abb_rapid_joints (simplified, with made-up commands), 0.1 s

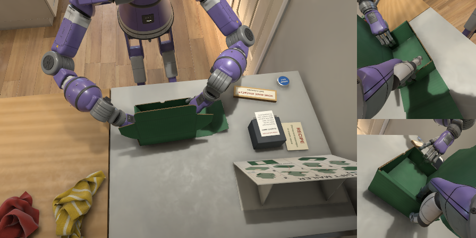R joints 64 43 -50 94 80 -62 -56, 499 -126 40, 17 -1 -98, 8 100 1, 19, tips 16 31 123, 21 65 124, 4 65 125, -12 65 121. L joints 64 37 -42 100 66 -92 -45, 463 158 68, 0 31 -95, -5 95 31, 0, tips 64 -96 80, 23 -79 104, 5 -84 111, -14 -78 105. Torso joints 446. Base. Camera 963 -50 1030, -45 9 -89, 21 98 -1
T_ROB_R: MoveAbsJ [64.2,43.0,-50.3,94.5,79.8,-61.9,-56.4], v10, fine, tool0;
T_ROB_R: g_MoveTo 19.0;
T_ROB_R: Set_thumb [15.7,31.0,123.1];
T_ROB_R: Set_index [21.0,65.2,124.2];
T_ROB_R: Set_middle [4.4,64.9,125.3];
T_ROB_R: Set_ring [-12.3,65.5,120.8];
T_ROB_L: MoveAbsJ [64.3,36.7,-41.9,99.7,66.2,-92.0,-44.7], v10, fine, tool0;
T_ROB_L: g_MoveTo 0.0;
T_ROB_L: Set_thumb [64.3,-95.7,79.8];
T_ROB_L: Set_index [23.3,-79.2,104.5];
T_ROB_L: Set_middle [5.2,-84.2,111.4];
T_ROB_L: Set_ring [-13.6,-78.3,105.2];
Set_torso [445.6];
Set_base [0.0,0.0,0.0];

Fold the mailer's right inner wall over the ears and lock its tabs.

T_ROB_R: MoveAbsJ [64.4,42.7,-50.3,93.8,79.9,-62.1,-56.7], v30, fine, tool0;
T_ROB_R: g_MoveTo 4.0;
T_ROB_R: Set_thumb [16.6,40.6,120.3];
T_ROB_R: Set_index [20.9,61.5,123.3];
T_ROB_R: Set_middle [4.4,59.9,124.3];
T_ROB_R: Set_ring [-12.3,65.3,120.8];
T_ROB_L: MoveAbsJ [64.7,35.9,-43.7,97.9,64.9,-93.1,-44.6], v100, fine, tool0;
T_ROB_L: Set_thumb [63.5,-96.5,79.9];
T_ROB_L: Set_index [23.3,-79.9,105.4];
T_ROB_L: Set_middle [5.2,-84.0,111.4];
T_ROB_L: Set_ring [-13.9,-80.0,106.4];
